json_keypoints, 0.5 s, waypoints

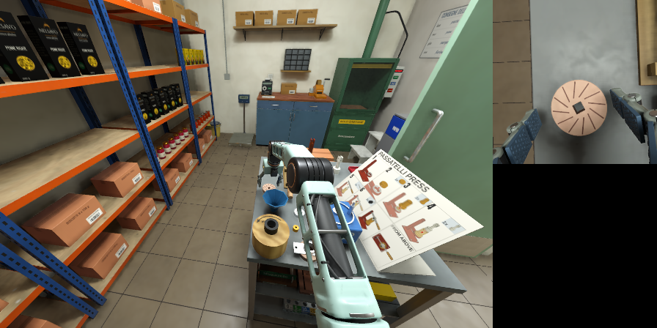R 750 184 851, 24 8 -97, 29 -96 0, 95. Base. Head 12 33. Camera 7 154 1467, 82 18 -55, 22 -98 0
{"arm": {"points": [721.8, 174.8, 967.5, 733.8, 239.0, 851.6, 767.1, 129.0, 851.1]}, "base": [0.0, 0.0, 0.000], "head": [0.217, 0.580]}

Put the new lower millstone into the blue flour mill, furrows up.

{"arm": {"points": [720.4, 171.6, 938.6, 732.4, 235.8, 822.6, 765.7, 125.7, 822.2]}}
